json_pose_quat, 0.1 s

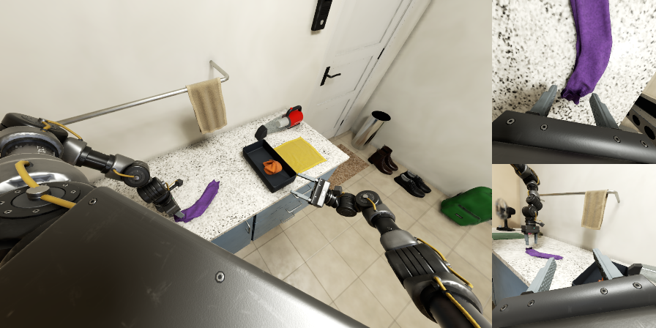R 539 -10 442, 0 100 9, 93 -3 38, 70. L 256 443 318, 9 -6 -99, -40 -92 2, 62. Base. Head 25 52. Camera 118 32 1043, 56 26 -79, 42 -91 0
{"right": {"position": [0.539, -0.010, 0.442], "rotation": [0.411, -0.377, -0.561, -0.612], "gripper": 0.070}, "left": {"position": [0.256, 0.443, 0.318], "rotation": [0.019, 0.977, -0.205, 0.051], "gripper": 0.062}, "base": [0.000, 0.000, 0.000], "head": [0.437, 0.908]}

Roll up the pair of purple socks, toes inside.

{"left": {"position": [0.270, 0.440, 0.322], "rotation": [0.022, 0.988, -0.145, 0.051]}, "head": [0.435, 0.908]}
